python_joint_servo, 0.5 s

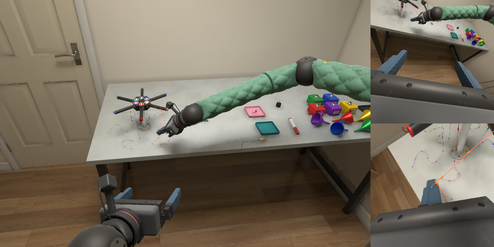R joints 78 29 -100 86 -145 39 62, 976 -14 890, 69 31 -65, 41 -91 1, 0. L joints -1 53 14 130 -79 67 -18, 590 341 1127, 40 -81 -44, -82 -53 22, 110. Torso joints 738. Camera 305 541 1582, 54 -59 -60, -73 -68 1
right.servo_j([1.360, 0.505, -1.744, 1.501, -2.525, 0.682, 1.076])
right.gripper.move(0.000)
left.servo_j([-0.012, 0.929, 0.253, 2.276, -1.383, 1.164, -0.318])
left.gripper.move(0.110)
torso.move(0.738)

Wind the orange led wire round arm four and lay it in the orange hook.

right.servo_j([1.306, 0.578, -1.765, 1.406, -2.539, 0.523, 1.027])
left.servo_j([-0.016, 0.928, 0.257, 2.276, -1.382, 1.164, -0.320])
